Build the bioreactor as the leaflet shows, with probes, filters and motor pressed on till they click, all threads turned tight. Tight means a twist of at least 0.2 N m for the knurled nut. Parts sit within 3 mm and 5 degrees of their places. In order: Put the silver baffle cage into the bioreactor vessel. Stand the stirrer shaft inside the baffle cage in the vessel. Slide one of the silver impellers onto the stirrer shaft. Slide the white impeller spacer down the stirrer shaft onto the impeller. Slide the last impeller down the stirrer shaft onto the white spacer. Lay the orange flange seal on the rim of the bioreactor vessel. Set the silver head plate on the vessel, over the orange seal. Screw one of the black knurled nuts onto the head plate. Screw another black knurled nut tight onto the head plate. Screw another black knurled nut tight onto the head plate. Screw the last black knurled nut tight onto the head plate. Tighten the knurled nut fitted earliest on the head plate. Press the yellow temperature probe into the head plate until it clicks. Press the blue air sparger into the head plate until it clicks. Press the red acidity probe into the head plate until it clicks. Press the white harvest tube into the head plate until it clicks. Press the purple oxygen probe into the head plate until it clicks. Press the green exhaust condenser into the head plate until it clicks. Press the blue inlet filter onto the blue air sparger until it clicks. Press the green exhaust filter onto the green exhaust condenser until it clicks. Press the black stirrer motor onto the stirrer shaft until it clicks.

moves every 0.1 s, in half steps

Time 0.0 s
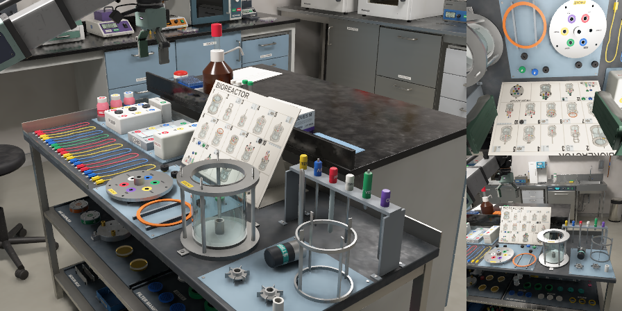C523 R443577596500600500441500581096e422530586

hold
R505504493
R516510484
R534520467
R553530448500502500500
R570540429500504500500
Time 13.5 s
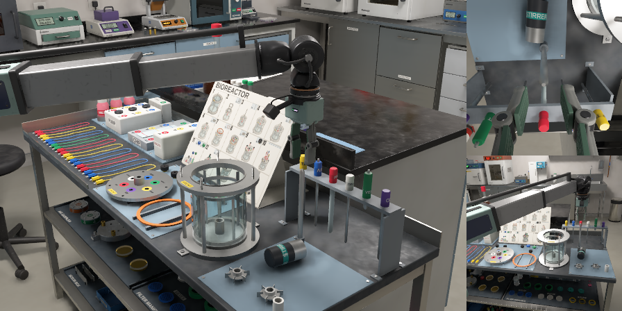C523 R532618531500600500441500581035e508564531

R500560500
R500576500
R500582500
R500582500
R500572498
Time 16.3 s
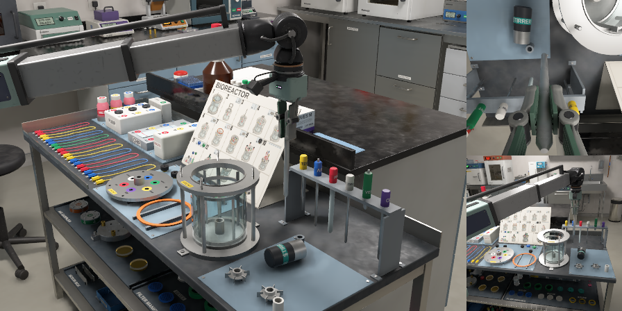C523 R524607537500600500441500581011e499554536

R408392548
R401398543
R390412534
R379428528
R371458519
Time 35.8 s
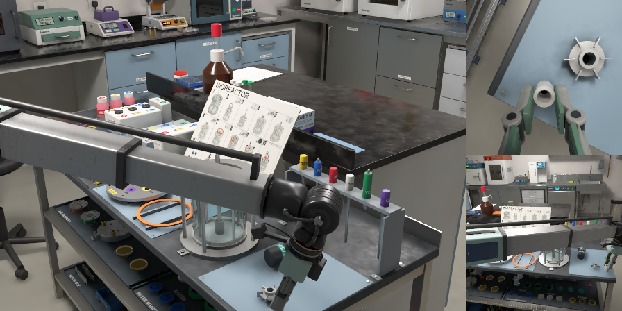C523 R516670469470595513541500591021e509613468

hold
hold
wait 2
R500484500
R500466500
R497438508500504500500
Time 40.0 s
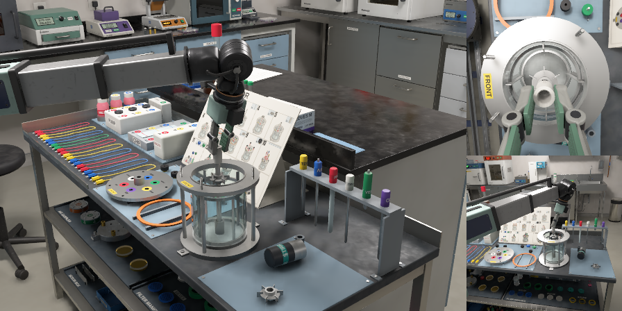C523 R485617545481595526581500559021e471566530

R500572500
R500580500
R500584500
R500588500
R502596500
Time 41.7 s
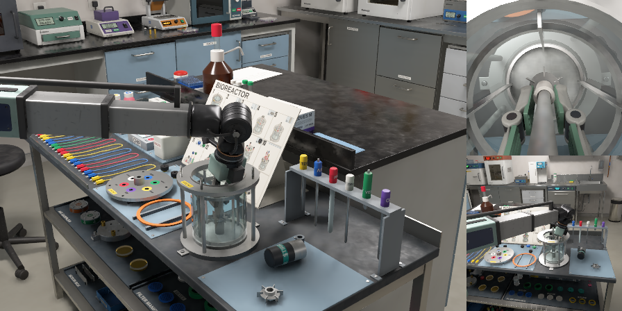C523 R485652545481594527581500559021e471596530

R502500500
hold
hold
hold
hold
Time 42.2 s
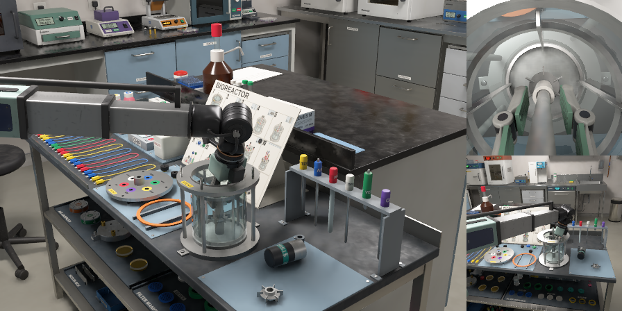C523 R485652545481594527581500559034e471596530

R500484500
R500466500
R500436500
R500412500
R500386500
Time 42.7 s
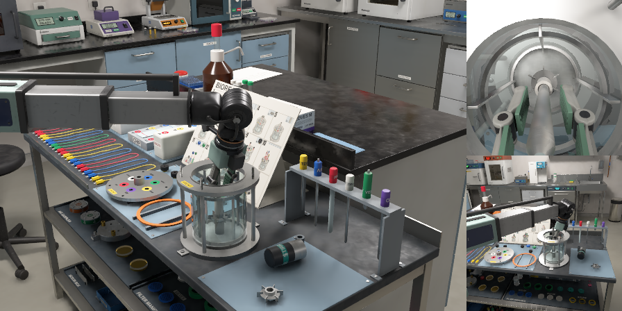C523 R485642545481595527581500559034e471589530

R500372500
R498368500
R500374498
R503388493
R508406483500496500500
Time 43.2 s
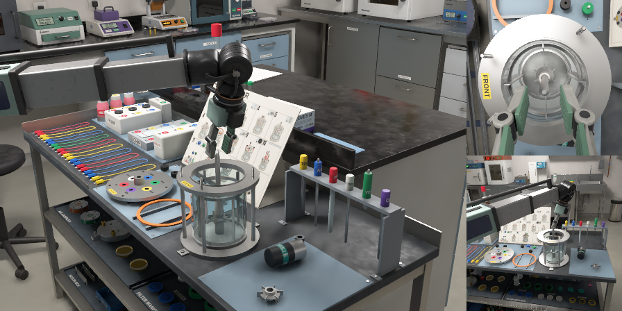C523 R485617545481595527581499559034e471568530

R522430454500490500500
R535456422500484500500
R547492396500480502500
R552524383500478502500
R552554385500476500500
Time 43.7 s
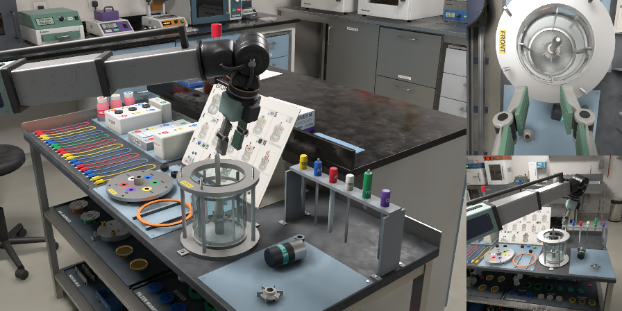C523 R492612528478594524573500568034e479561518

R551572390500476500540
R547586394500476500500
R546594400498476500500
R543600405498476500500
R541604409498476500500
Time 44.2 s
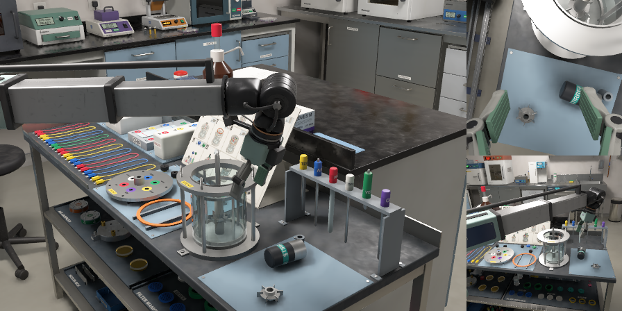C523 R502630508474594520561500579074e491575502

R540608413500476500500
R538612416500476498500
R537614420500476498500
R533616424500476498500
R529610433500480500500
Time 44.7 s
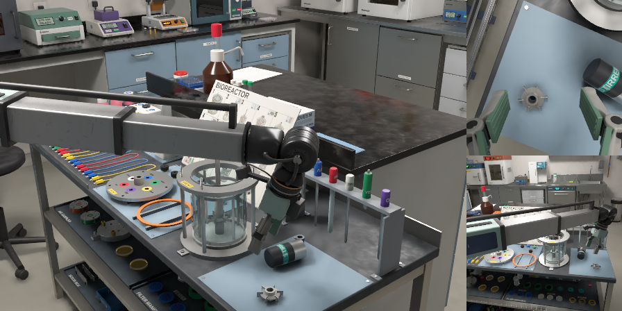C523 R508650493472594517549499587074e500595489

R524602442498484500500
R519582461498488500500
R512560474
R506536487
hold
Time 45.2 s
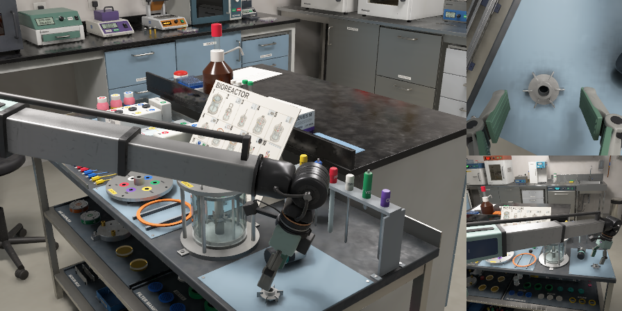C523 R512666485470594514541500591074e505609483

hold
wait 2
R500512500
R500524500
R500540500500502500500
R500548500
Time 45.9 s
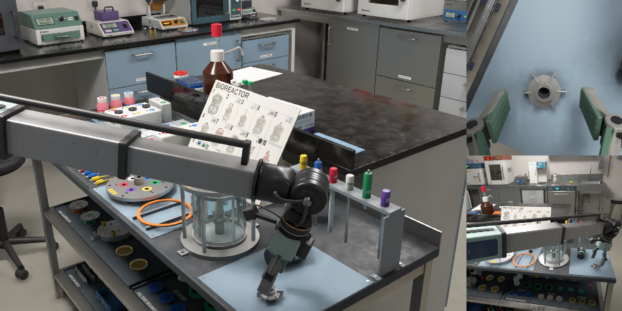C523 R512669485470594513541500591074e505612483

R500546500
R500538500
R500524500
hold
hold
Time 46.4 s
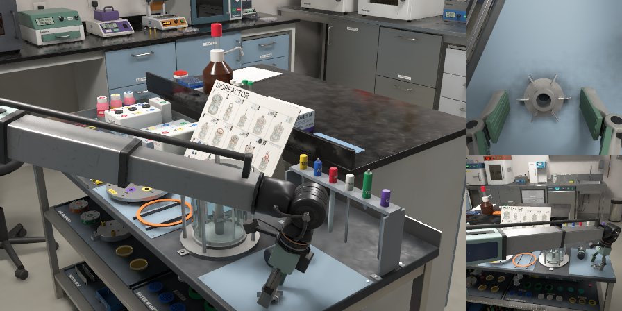C523 R512676485470594514542500591074e505618482

R500502500500500498460
R500500500500500498460
R500500500500500500460
R500500500500500500460
R500500500500500500490
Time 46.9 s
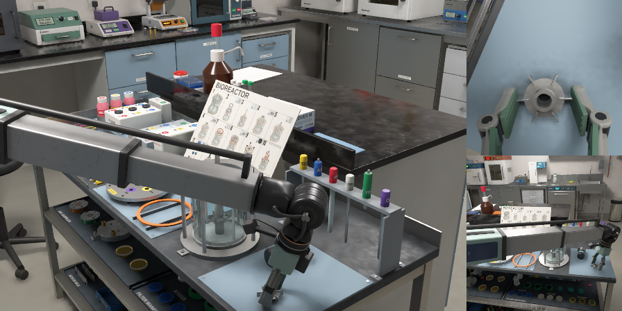C523 R512676485471595514542500591055e505618483

R500500500500500500490
R500500500500500500490
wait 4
R500484500
R500466500
R499436504500504500500
R496412511500508500500
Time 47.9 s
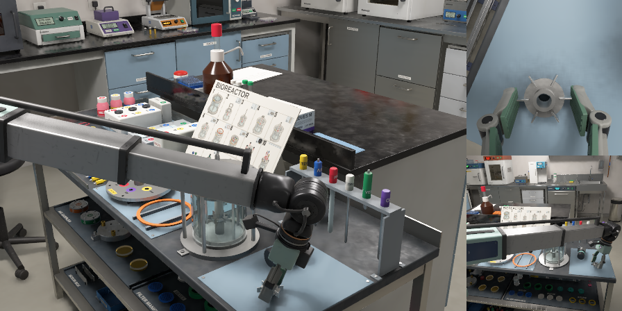C523 R512673485471595514542500591055e505615483

R490390526500514500500
R482378541500518500500
R476374556500522500500
R471374567502526500500
R470376573502526500500
